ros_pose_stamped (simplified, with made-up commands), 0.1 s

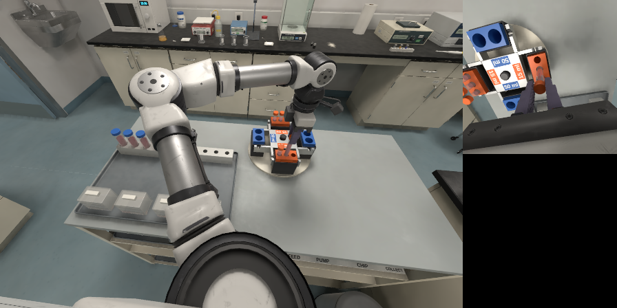R 688 -150 192, -1 0 -100, -100 -4 1, 20. Base. Head 6 50. Camera 246 8 611, 64 7 -77, 11 -99 0
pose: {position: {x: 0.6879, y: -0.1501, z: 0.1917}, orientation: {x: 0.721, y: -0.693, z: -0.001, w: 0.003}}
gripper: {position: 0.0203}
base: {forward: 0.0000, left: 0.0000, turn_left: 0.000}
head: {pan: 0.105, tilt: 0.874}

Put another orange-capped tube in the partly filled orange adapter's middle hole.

pose: {position: {x: 0.6879, y: -0.1501, z: 0.1627}, orientation: {x: 0.720, y: -0.693, z: 0.000, w: 0.003}}
gripper: {position: 0.0004}
base: {forward: 0.0000, left: -0.0001, turn_left: 0.000}
